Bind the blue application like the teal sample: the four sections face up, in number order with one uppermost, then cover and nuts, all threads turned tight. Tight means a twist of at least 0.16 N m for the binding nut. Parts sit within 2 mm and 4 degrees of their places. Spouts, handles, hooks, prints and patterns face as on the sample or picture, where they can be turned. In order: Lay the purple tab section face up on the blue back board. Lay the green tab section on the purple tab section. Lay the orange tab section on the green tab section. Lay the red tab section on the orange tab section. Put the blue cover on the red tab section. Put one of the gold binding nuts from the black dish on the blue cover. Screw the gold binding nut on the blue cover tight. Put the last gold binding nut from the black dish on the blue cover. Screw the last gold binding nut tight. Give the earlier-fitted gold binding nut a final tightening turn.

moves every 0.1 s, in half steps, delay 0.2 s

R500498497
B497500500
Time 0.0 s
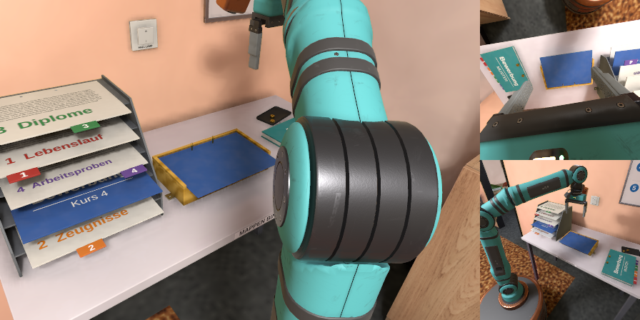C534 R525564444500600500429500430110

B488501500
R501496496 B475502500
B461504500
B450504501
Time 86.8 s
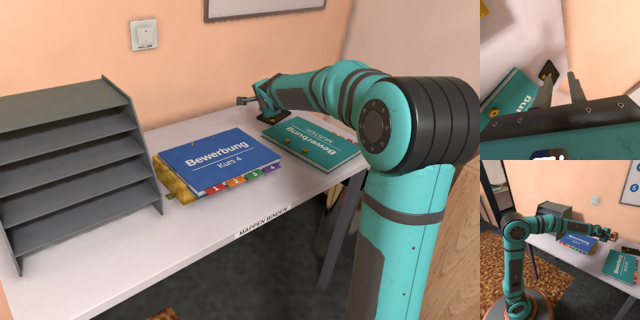C534 R528628530492555583456424547029

R543550557429508472500
R538548555425502480500
R537546554425496488500
R534544553425488496500
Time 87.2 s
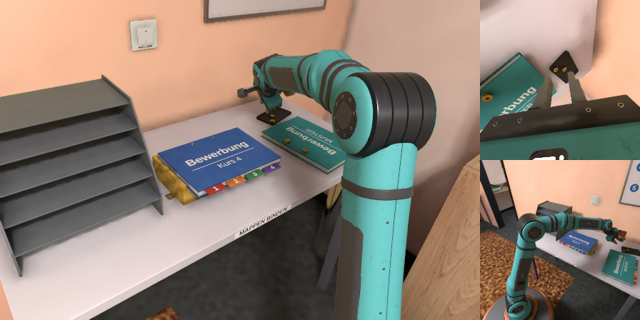C534 R536637541510582556449456574029

R531542550427484504500
R527538547431480509500
R524532540441478513500
R517522529455480515500
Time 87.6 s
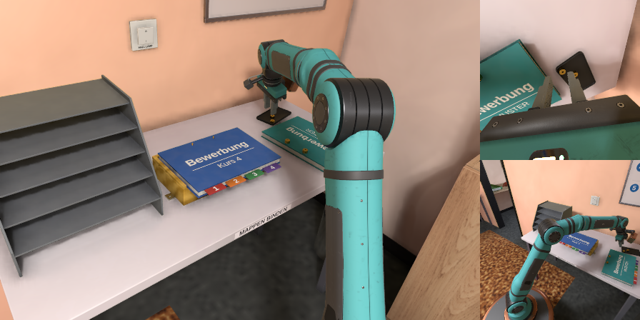C534 R540643548509596525444484581029

R513512517470486510500
R507504508484492508500
hold
hold
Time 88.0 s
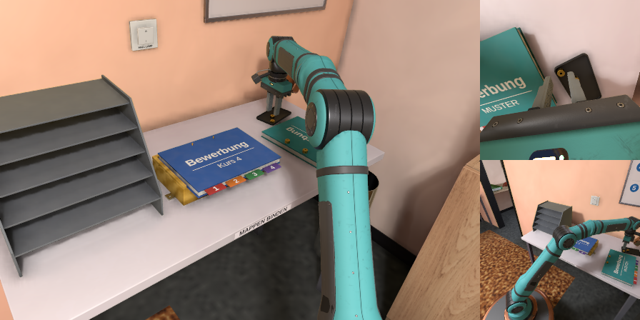C534 R543647553501600502437499578029

hold
hold
R503506500
R504516501
R506528502
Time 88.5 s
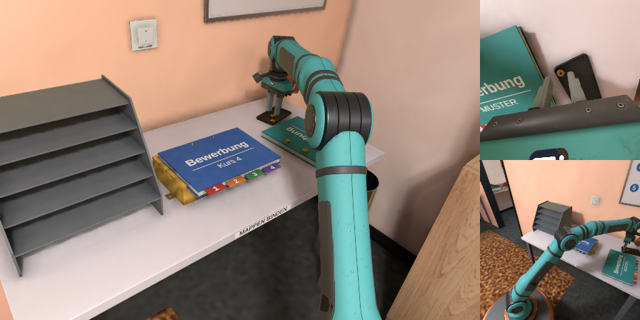C534 R543647554500600500436500577029

R506536502
R504536501500502497500
R503534500
R501526498
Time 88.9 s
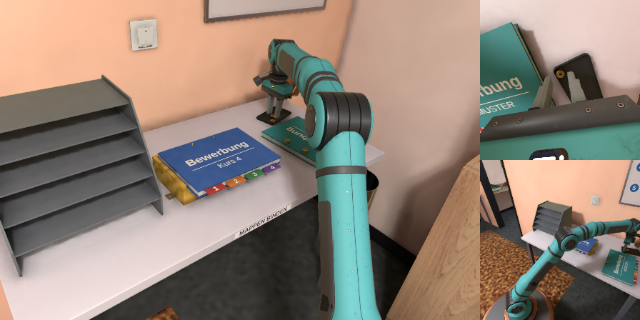C534 R544651554500600500436500577029

R501516498500500500500
hold
hold
R500498497
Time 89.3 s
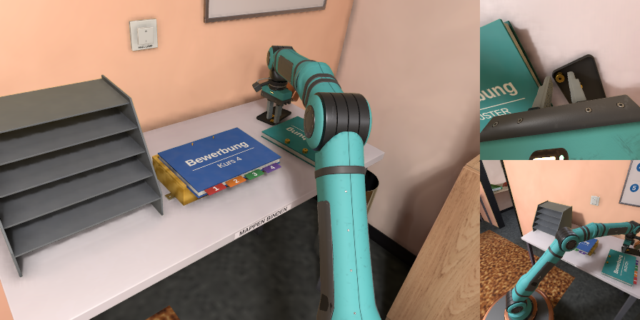C534 R544656555501600500437501577029

R500498497500500500483
hold
hold
hold
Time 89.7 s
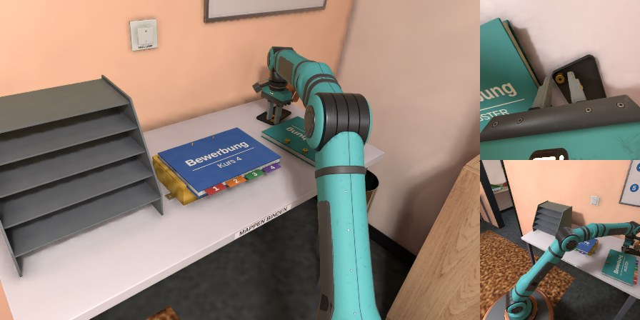C534 R544657555500600500437501577028

hold
R500496497500500500495
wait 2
R500486497
R500472497
R498444493502496501500
R490424487502492501500
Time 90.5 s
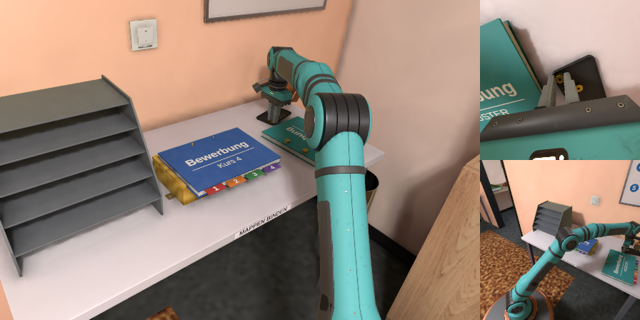C534 R544656555501600499437501577016

R476416470500480500500
R459420450500468500500
R439430424500452500500
R422434405500440500500
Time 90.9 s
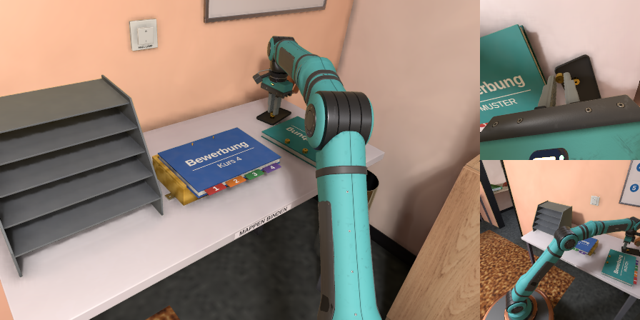C534 R542646552500600500432500574016

R410442393500430500500
R407444387500420500500
R406452387500404500500
R409460389498386501500
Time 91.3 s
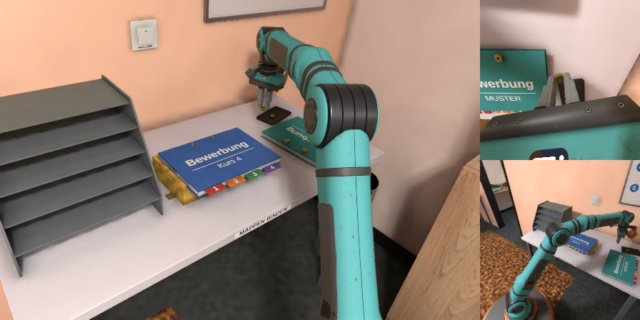C534 R531637539501600500413501550016

R417472398498370501500
R425482408498360500500
R435490419498354502500
R436492422500352502500
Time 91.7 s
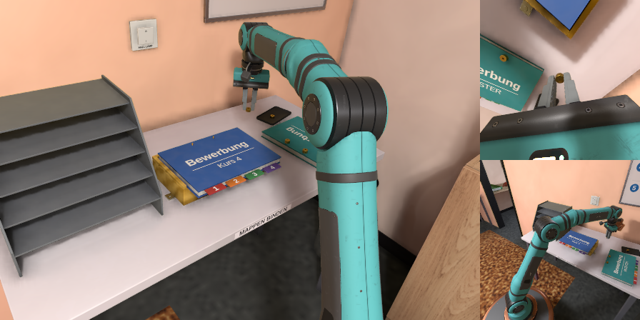C534 R516631521501600500401501483016

R438494425499352502500
R437494423499352502500
R440494424499350501500
R438496424498350501500
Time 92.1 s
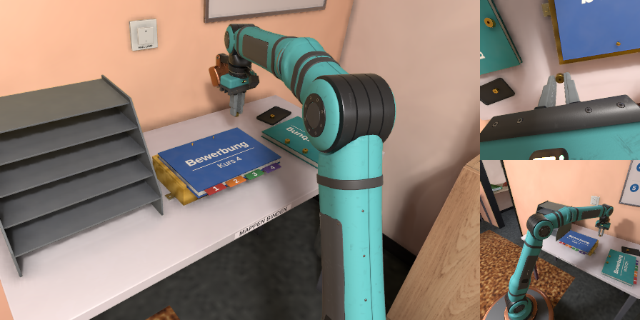C534 R508631512501600500434501425016

R439496424498350501500
R438494426500350500500
R438496426500352500500
R438494425500352500500
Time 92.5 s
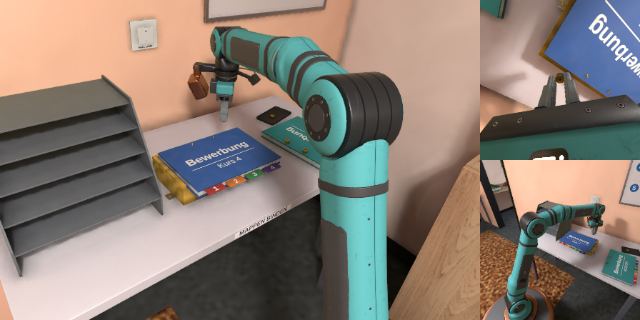C534 R498631500500600500507500400016

R439496425498352499500
R439496424497352501500
R441496428497356500500
R444496432498364501500
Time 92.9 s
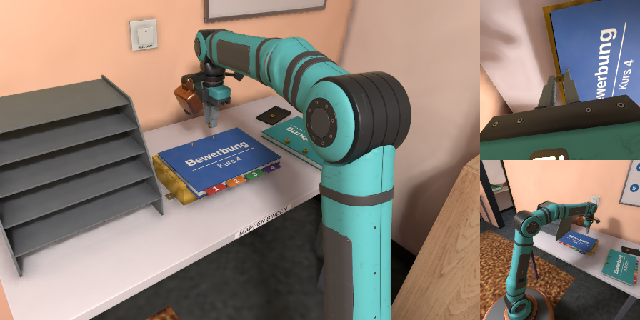C534 R489630489501600501575500434016

R450496439498380501500
R460494448500400500500
R470494460500426500500
R479496473500450500500
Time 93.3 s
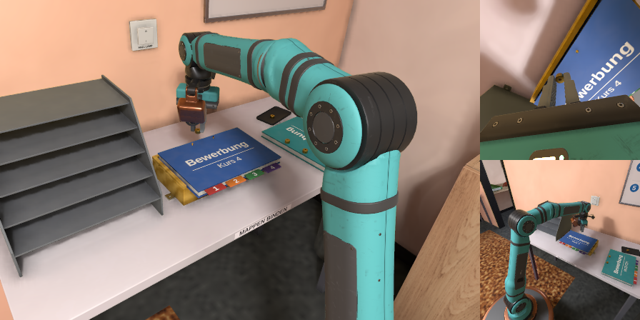C534 R480630480500600500600500498016

R488498484500472500500
hold
hold
hold
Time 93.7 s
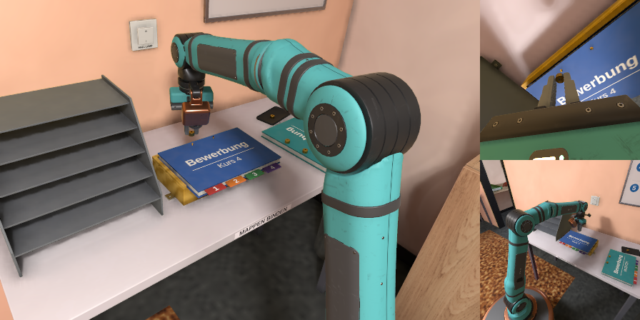C534 R477630476501600500597500525016

hold
R502506499
R504514499
R506526500
R507530498499500502500
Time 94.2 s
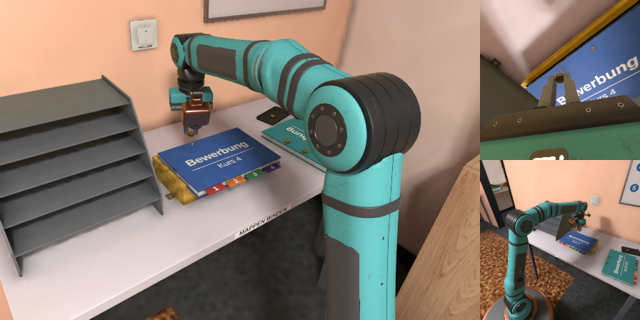C534 R477630476500600500596500527016

R505526497
R505520497
R502512499
R501508498
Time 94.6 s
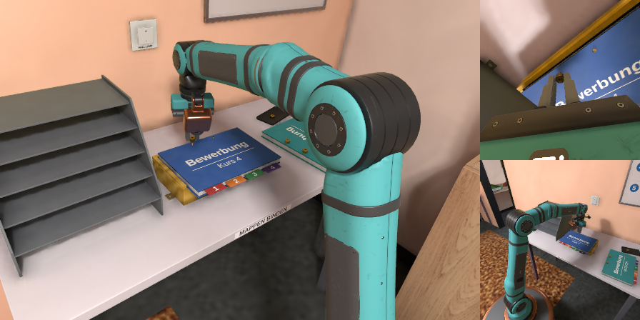C534 R478635476500600500596500527016

R501506498
R501506498
hold
hold
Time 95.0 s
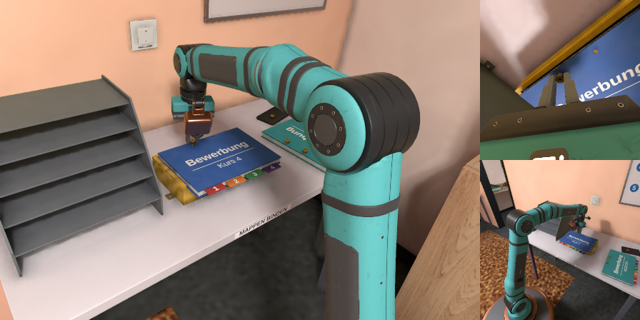C534 R478637476500600500596500527016

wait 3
R501498498500544500500
R501498498500590500500
R500500498500632500500
R500500498500650500500
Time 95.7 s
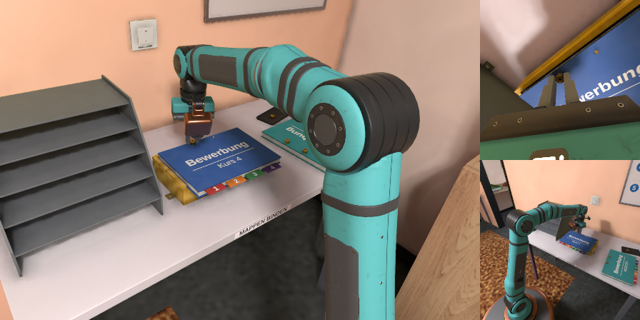C534 R478637476500600500597500524016

R500500498500654500500
R499500498500656500500
R499500498500656500500
R499500498500658500500
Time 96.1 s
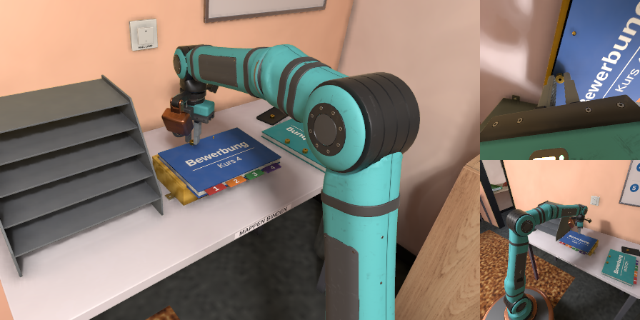C534 R478637476500600500589500454016

R500500497500658500500
R499500497500658500500
R501500498500658500500
R500500498500658500500
